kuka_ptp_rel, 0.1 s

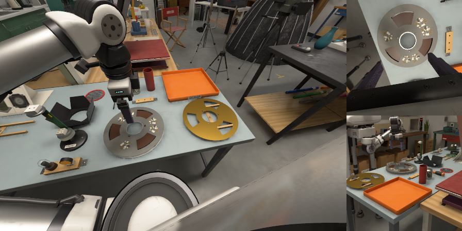R joints -74 115 55 125 54 101 -143, 554 8 181, 6 5 -100, 99 -15 5, 110. Torso joints 526. Base. Camera 243 -28 453, 61 -23 -76, -36 -93 0

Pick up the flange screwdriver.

SET_base({forward 5.0, left -12.7, turn_left 0.04})
